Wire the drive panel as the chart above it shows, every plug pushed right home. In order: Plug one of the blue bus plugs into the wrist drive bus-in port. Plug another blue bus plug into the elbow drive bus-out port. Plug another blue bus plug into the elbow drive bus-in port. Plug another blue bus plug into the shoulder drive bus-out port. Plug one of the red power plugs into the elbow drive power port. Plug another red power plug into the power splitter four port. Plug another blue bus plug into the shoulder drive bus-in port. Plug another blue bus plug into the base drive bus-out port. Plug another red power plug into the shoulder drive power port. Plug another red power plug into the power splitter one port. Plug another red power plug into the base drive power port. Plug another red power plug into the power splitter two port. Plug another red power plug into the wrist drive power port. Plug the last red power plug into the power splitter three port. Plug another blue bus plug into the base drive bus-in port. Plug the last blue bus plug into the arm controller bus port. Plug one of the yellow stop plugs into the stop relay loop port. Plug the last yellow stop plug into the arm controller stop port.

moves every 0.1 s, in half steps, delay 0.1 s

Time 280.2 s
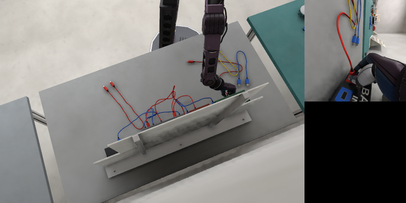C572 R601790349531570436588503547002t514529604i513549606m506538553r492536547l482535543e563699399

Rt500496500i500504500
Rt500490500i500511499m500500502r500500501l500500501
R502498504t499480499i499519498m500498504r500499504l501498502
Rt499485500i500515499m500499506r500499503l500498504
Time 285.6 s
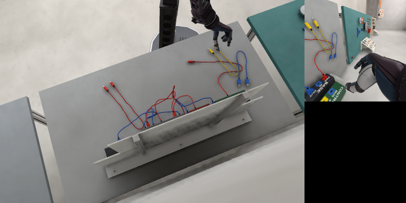C572 R579730389516566427592517535028t513511604i513567605m506536562r492533556l482532550e538630407

R475526468489520526500e504516491
R471528470490520530500e508518489
R468530473492520533500e508520489
R467532479494518537500e514522488
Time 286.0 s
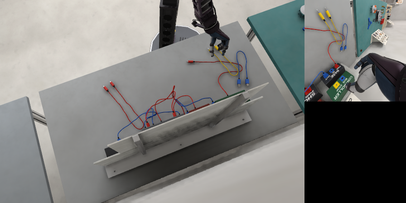C572 R574734383497562422592533522028t513511604i513567605m506536562r492533556l482532550e539633406

R464532482496518540500e516524487
R465532489499516543500e516524487
R465532493501514547500e518528486
R467532497505510549500e524532486
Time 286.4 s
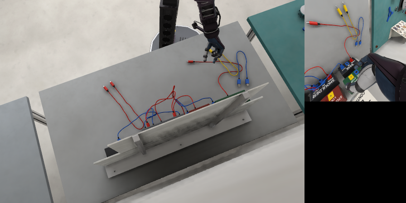C572 R566741379472556422582556511028t513511604i513567605m506536562r492533556l482532550e542637404

R471530504509508554500e524534486
R472528512515506555500e522536486
R478526523522502556500e527536486
R483524533530498554500e528540488
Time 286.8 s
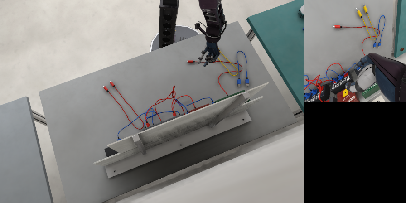C572 R558747380448546428555583513028t513511604i513567605m506536562r492533556l482532550e547646400

R489522544538496552500
R497520555546496546500
R502518566555494542500
R511514575560494534500
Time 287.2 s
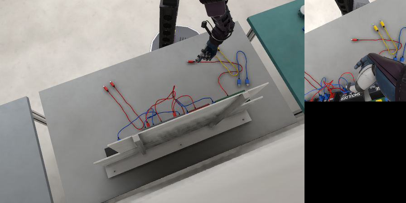C572 R556752389435544439524589539028t513511604i513567605m506536562r492533556l482532550e553653398

R518510579563494526500
R527506583566494520500
R531502583567494513500
R536498580565494505500
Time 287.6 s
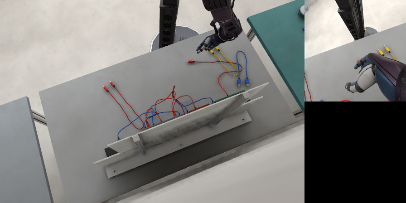C572 R560754405429556457508567574028t513511604i513567605m506536562r492533556l482532550e558660397

R539494577563496500500
R540490569558496495500
R540488565555498492500
R537488555547500492500
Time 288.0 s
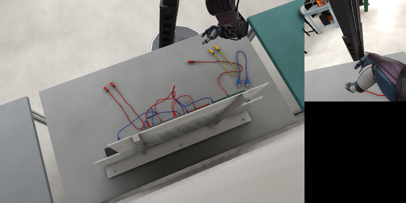C572 R567753420431570481505531595028t513511604i513567605m506536562r492533556l482532550e562664397

R533490546538500492500
R528490537531500491500
R522490529523500493500
R514494520516500496500
